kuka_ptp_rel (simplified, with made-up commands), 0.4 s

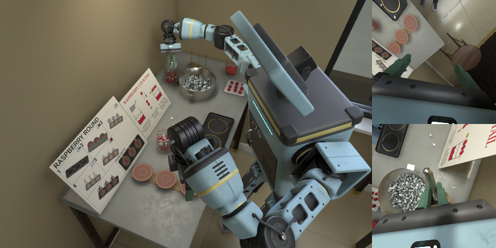R joints 99 87 -90 55 -61 100 -115, 325 -665 1047, 5 50 -86, 100 -9 1, 15. L joints 114 35 -70 95 104 -115 65, 440 180 1248, 0 0 -100, 1 100 0, 110. Torso joints 500. Base. Camera 542 608 1970, -16 -66 -74, -98 22 1

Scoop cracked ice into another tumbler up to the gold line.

R: PTP_REL {A1 -0.21, A2 -1.46, A3 0.20, A4 -4.59, A5 1.65, A6 2.26, A7 -2.55}
R: GRIP(0.0)
